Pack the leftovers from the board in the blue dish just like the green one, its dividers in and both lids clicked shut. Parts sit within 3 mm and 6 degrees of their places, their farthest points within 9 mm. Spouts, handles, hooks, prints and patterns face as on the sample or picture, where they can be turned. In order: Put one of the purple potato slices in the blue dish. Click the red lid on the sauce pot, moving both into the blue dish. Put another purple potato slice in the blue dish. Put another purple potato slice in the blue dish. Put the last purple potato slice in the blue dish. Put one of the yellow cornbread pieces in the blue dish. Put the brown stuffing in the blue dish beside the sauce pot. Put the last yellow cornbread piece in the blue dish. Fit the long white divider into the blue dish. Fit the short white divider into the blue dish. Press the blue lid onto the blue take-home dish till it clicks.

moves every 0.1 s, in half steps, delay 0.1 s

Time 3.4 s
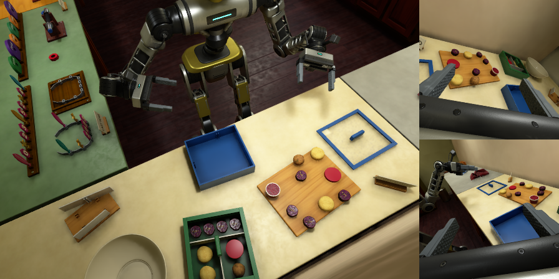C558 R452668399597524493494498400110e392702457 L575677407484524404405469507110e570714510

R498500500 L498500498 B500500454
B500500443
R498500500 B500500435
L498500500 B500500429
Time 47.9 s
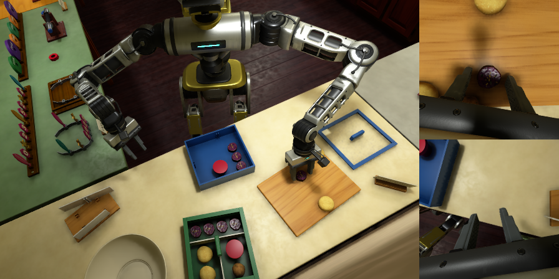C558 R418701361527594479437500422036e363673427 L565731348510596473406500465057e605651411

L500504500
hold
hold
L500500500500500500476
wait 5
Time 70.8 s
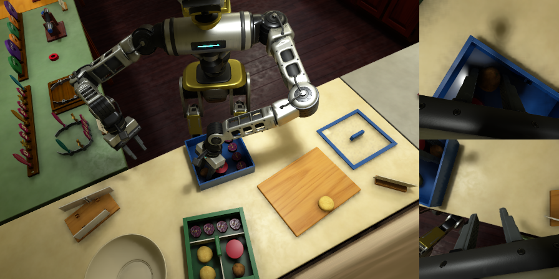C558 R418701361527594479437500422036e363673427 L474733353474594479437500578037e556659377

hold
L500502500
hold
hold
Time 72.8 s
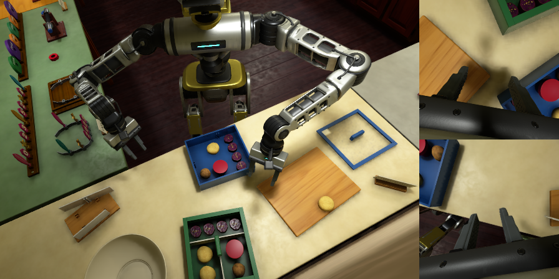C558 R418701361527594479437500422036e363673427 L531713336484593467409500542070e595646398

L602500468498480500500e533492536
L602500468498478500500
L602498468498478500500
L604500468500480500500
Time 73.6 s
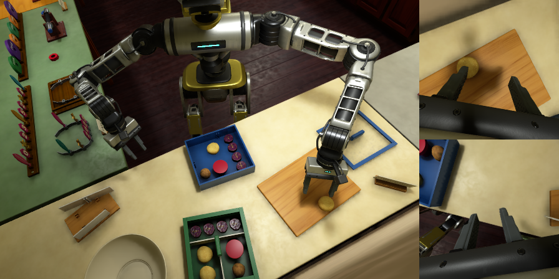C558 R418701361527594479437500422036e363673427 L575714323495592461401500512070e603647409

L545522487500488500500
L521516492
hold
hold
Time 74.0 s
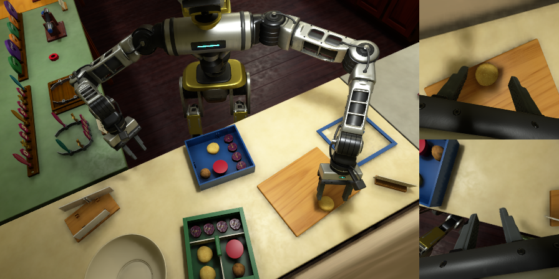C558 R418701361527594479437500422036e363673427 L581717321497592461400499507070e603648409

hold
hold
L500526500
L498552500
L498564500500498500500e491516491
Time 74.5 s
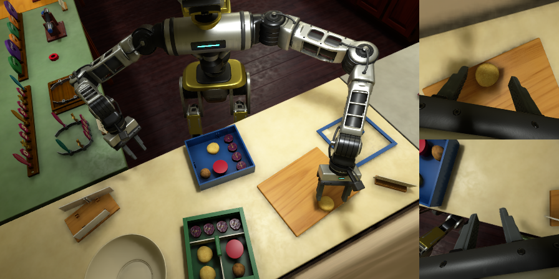C558 R418701361527594479437500422036e363673427 L581722321497592461400500507070e602650408

L498556500498498500488e491514489
L500540500
L500526500
hold
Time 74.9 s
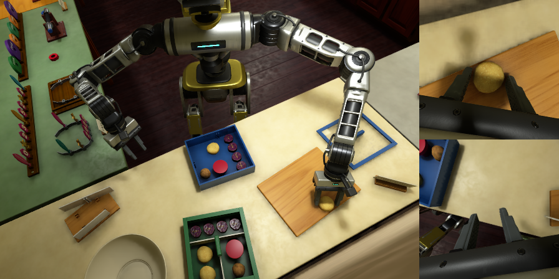C558 R418701361527594479437500422036e363673427 L581731321497592461400500506058e601653406

L500504502
hold
hold
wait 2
L500500500500500500497
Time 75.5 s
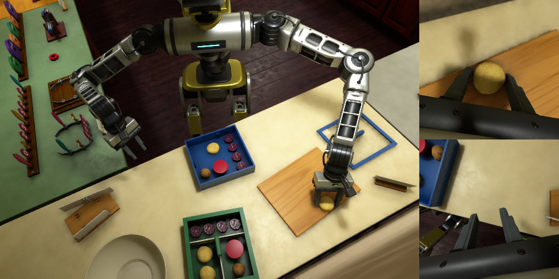C558 R418701361527594479437500422036e363673427 L581732321497592461400500506058e601653406

hold
hold
L500500500500500500497
hold
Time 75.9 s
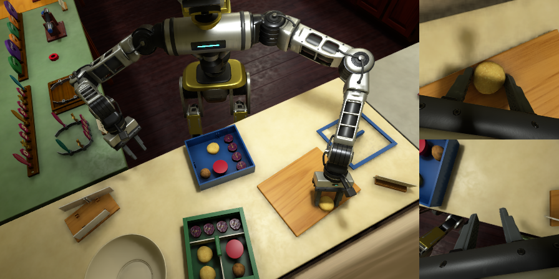C558 R418701361527594479437500422036e363673427 L581732321497592461400500506052e601653406

L500500500500500500497
hold
hold
hold
L498472500500506500500
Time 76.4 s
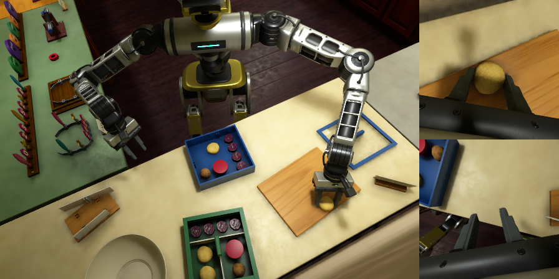C558 R418701361527594479437500422036e363673427 L581732321497592461400500506050e601653406

L492442503500514500500
L475426510500524500500
L453432522500532500500
L432448531500536500500
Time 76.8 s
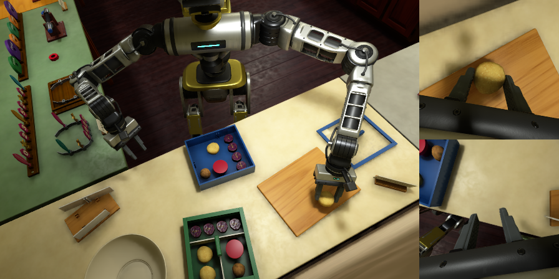C558 R418701361527594479437500422036e363673427 L575719323491592461402500522050e604649410

L417470540500536500500
L407486545500534500500
L403496547500532500500e495490490
L401500547502530500500e493494488
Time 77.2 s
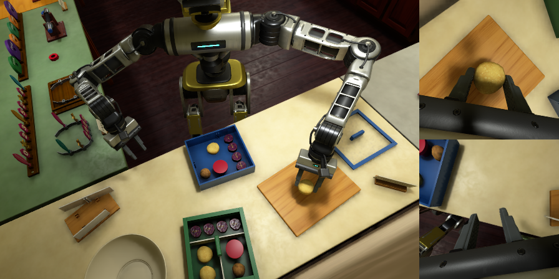C558 R418701361527594479437500422036e363673427 L556714333482592465411500546050e604647411

L401500547502530500500e486500479
L401502549500532500500e484504477
L401500549500532500500e482500473
L401500549500532502500e478502470
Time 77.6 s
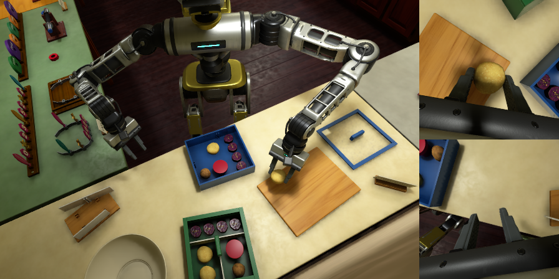C558 R418701361527594479437500422036e363673427 L535714343475592470424501565050e601647406

L401500549500532502500e471504464
L401500549500530500500e463502457
L401500549500530500500
L401500549500532500500
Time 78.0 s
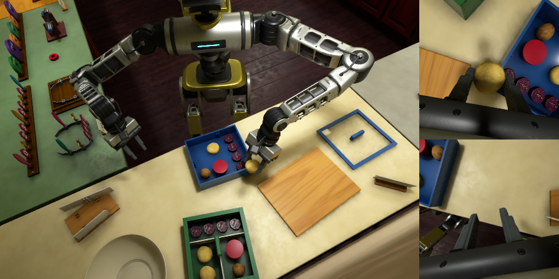C558 R418701361527594479437500422036e363673427 L513714354469592476441501581050e594647397

L403500549502532500500
L403500549502530500500
L403500549500530502500e434500453
L402500551500532502500
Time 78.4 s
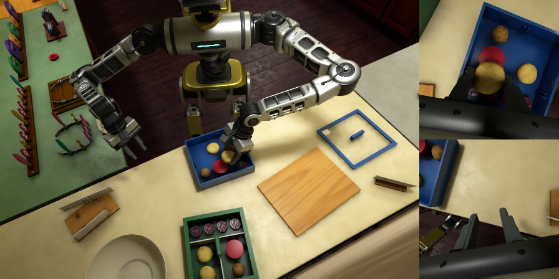C558 R418701361527594479437500422036e363673427 L492715364464592485462500592050e581648387

L403500549500532500500
L409502547500532500500
L419508542500534500500
L440516533500526502500
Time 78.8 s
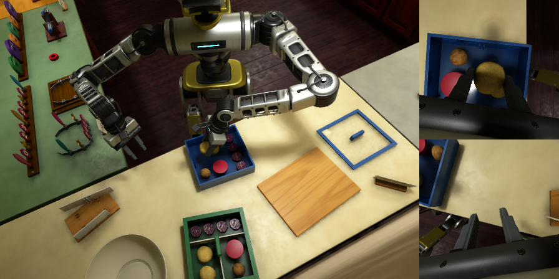C558 R418701361527594479437500422036e363673427 L473715374462592494486500599050e564650379

L460522523500516502500
L481516511
L494506502500502500500
hold
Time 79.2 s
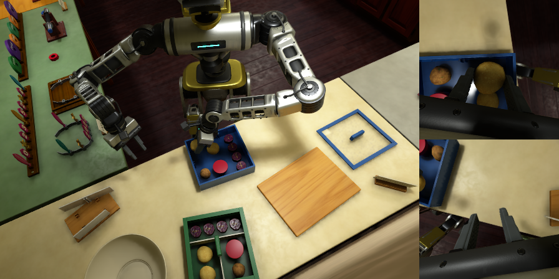C558 R418701361527594479437500422036e363673427 L467719377461592497493500600050e559653377

hold
L502522500
L502544502500500502500
L502556502
L500556500e494524502
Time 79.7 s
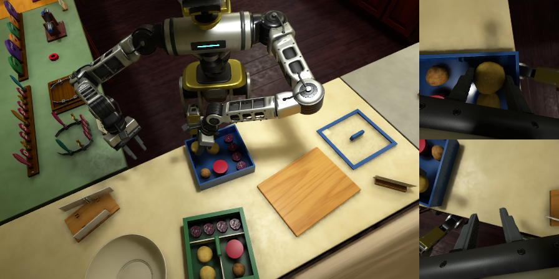C558 R418701361527594479437500422036e363673427 L467725378460592497493500600050e559658378

L500546500e492522503
L500530500e494516502
L500518500
L500508500500500500512
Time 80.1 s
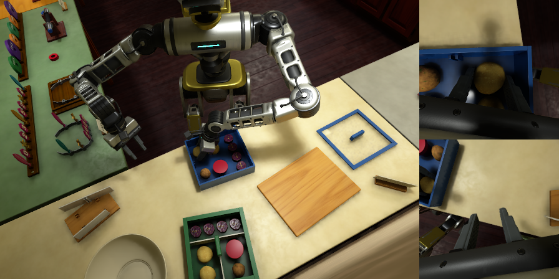C558 R418701361527594479437500422036e363673427 L468733378460592497493500600050e558661378

hold
L500500500
hold
hold
R477504488500488504500 L500470500
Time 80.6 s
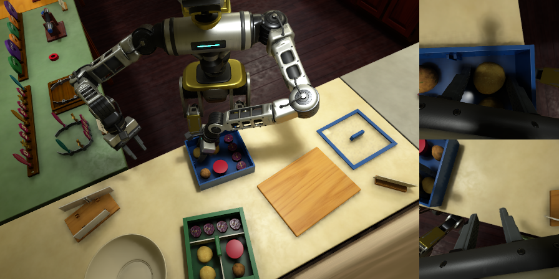C558 R418701361527594479437500422036e363673427 L468734377460592497493500600062e558661378

R454508475501478508500 L502438500500498500500
R438510469503470510500 L510418495500490500500
R431512465503466512500 L520414493500480498500
R429512461501464512500 L539432489502472498500
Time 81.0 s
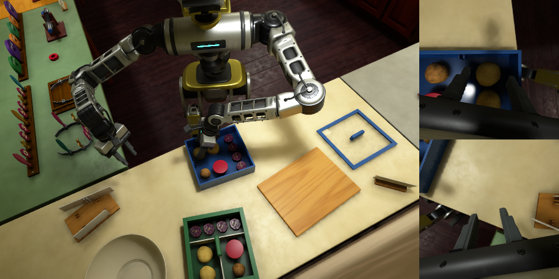C558 R406703355524596485455498411036e363671425 L470718377461592494486500599062e562653378

R427514461501464512500 L561456485502468500524e557466518
R429512463501466512500 L583476482500464500500
R429512463501466512500 L597488479500462498500
R427512461501464514500 L607494480502462498500
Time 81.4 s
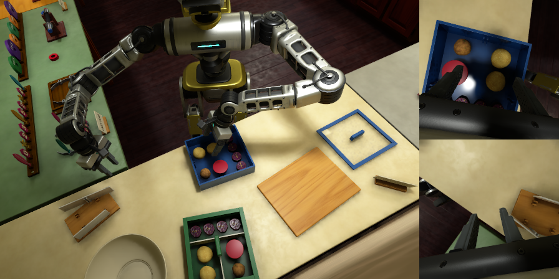C558 R391705346519598492480496402036e365671419 L486711373464592485460500592086e577648384

R427512461501464514500 L611494480502462498500
R427512461501464514500 L611494482502462500500
R427512461501464514500 L611494486500462498500
R429512461501464512500 L614494490500462498500e574486583
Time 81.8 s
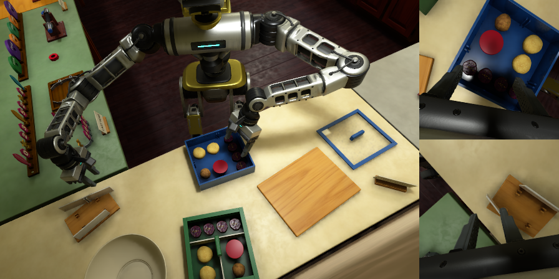C558 R375708338511599498507497400036e369669410 L510710369470592476436499577086e596647399

R433512463501466512500 L614492492502462498500
R439514466501466514500 L614492494502464498500
R448516472501466514500 L614494496502464498500
R458522477499472510500 L612494498500464498500
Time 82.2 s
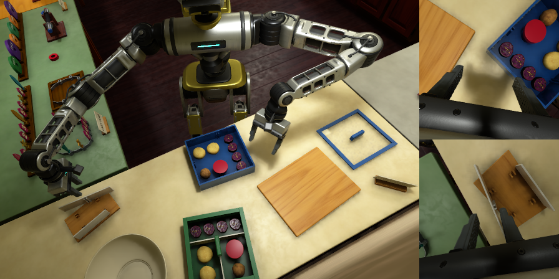C558 R362711331503600501532500405036e374665401 L535708368479593470417499556086e609645420

R469526482496480506500 L610494502500464498500
R481518489498490504500 L609494504502462500500
L605494506502462500500
L603494508502462500500
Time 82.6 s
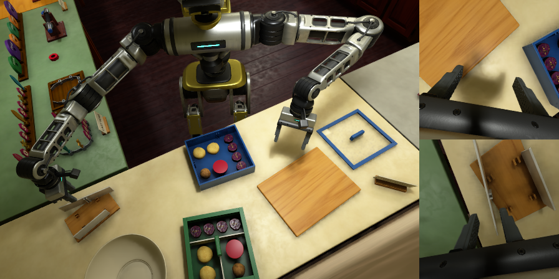C558 R358715329500600501540501409036e376664398 L559707369488593466405499531086e614646440

L603494510502462498500
L603494512502462498500
L605494512500462500500e495506565
L605494514500462500500e492508559
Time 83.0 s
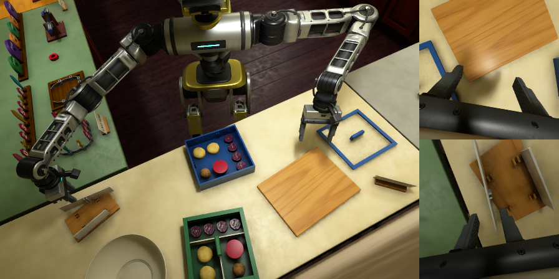C558 R358715329500600501540501408036e376665398 L581706371498593464400499503086e615646455

R500500500 L606492518502462500500e494506553
L606492520502460500500e493504547
L606494522502460498500e493504539
L606494524502462498500e492506533
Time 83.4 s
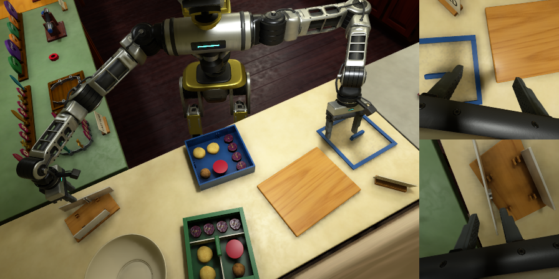C558 R357715329500600500540500408036e376665398 L604704376508594466403499474086e613647465

L602494525502464500500
L584496522500470500500
L561496516500478498500
L533496508
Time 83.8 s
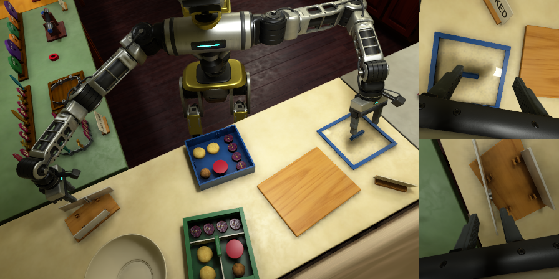C558 R358715329500600500540500408036e376664398 L622703381515594469412499453086e612648469

hold
hold
hold
R502526498
R502550496498500500500
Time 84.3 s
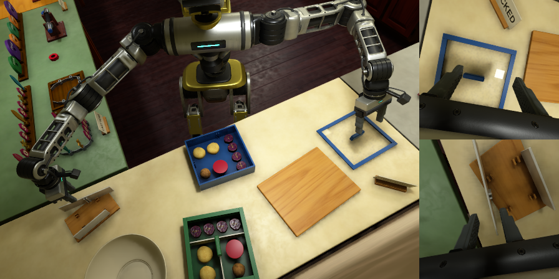C558 R358715329500600500540500408036e376665398 L623703381516594470412500452086e612648470

R502562496
R500556498
R500542500
R500524500
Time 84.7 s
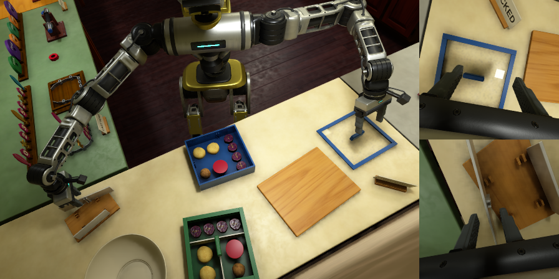C558 R358728328500600500540500408036e379669397 L623703381516594470412500452086e612648470

R502510500
hold
hold
R498500500
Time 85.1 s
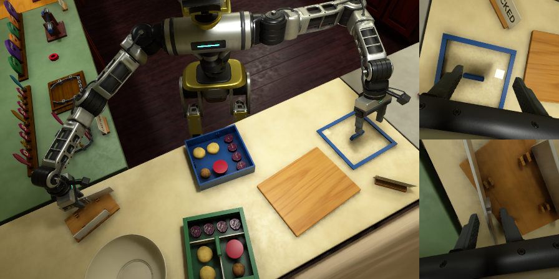C558 R358730328500600500540500408036e379669397 L623703381516594470412500452086e612648470

hold
hold
R500500500500500500464
hold
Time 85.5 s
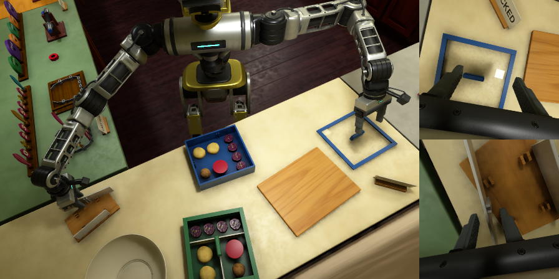C558 R358730328500600500540500408027e379669397 L623703381516594470412500452086e612648470

hold
hold
hold
hold
R500472500500502500500
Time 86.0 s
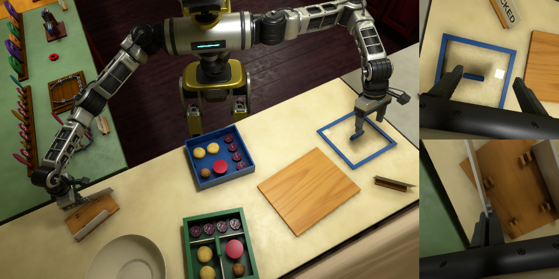C558 R358730328500600500540500408003e379669397 L623703381516594470412500452086e612648470

R504442502500506500500
R521424508500518500500
R539426515500528500500e478498524
R562444523500534500500
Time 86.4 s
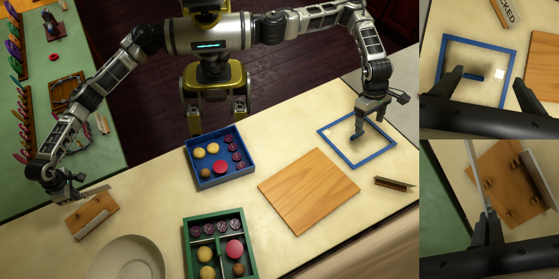C558 R362716330499600499529499404003e375667401 L623703381516594470412500452086e612648470

R578468530502536498500
R591486535502534498500
R599496537502534498500
R603500536500532498500
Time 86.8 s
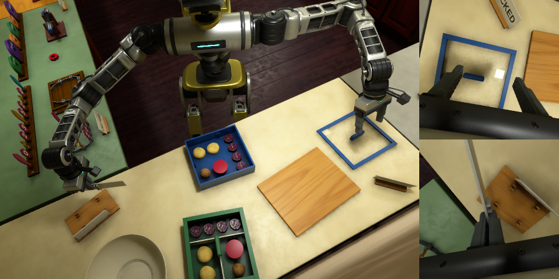C558 R381711337499600500503500400003e372671407 L623703381516594470412500452086e612648470

R603502536500532498500e497510510
R603502538502532498500e496498502
R603500538502532498500e500494496
R603500536500532498500e507498489
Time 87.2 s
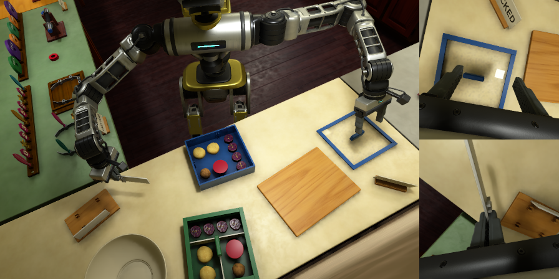C558 R402711345499600500480500402003e371672408 L623703381516594470412500452086e612648470

R603500536500532498500e513498481
R603500536502532500500e518500475
R603500536502532500500e522498468
R601500537500532498500e527496464
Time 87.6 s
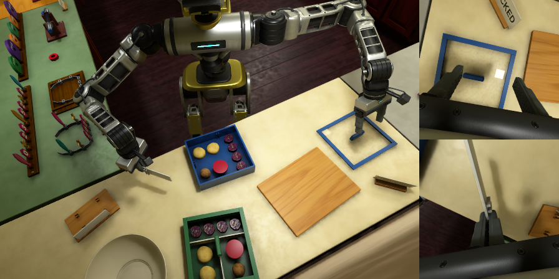C558 R427711354499600500455500411003e375671403 L623703381516594470412500452086e612648470

R599500537500532498500e531496462
R601500539500532498500e541492455
R601500537500532500500e545492453
R601498537500532500500e554492450
